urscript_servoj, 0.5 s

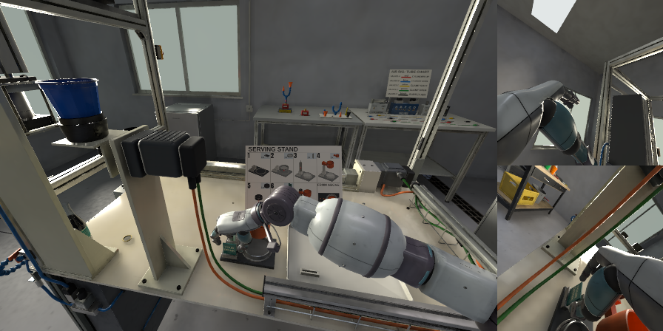R joints 93 27 -75 101 75 -48 -24, 687 159 75, 20 18 -96, 2 98 18, 33, tips 22 21 153, 21 95 155, 9 54 93. L joints 139 119 -40 135 -124 72 -98, 294 620 769, 93 27 -25, 0 -68 -73, 119, tips 21 14 152, 30 -130 154, 6 -130 154. Torso joints 427. Base. Head 10 27. Camera 230 16 600, 88 15 -45, 17 -98 0
servoj([1.6179, 0.4699, -1.3167, 1.7616, 1.3111, -0.8377, -0.4258]) # right
rq_move(185) # right
set_thumb([0.022, 0.021, 0.153]) # right
set_index([0.021, 0.095, 0.155]) # right
set_middle([0.009, 0.054, 0.093]) # right
servoj([2.4274, 2.0768, -0.6940, 2.3547, -2.1728, 1.2648, -1.7158]) # left
rq_move(0) # left
set_thumb([0.021, 0.014, 0.152]) # left
set_index([0.030, -0.130, 0.154]) # left
set_middle([0.006, -0.130, 0.154]) # left
set_torso([0.427])
set_base([0.000, 0.000, 0.0000])
set_head([0.1743, 0.4719])

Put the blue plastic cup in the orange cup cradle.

servoj([1.6300, 0.4774, -1.3041, 1.7768, 1.3221, -0.8522, -0.4175]) # right
set_index([0.021, 0.094, 0.155]) # right
servoj([2.4273, 2.0767, -0.6931, 2.3551, -2.1723, 1.2654, -1.7160]) # left
set_thumb([0.021, 0.013, 0.152]) # left
set_base([0.000, 0.000, -0.0001])
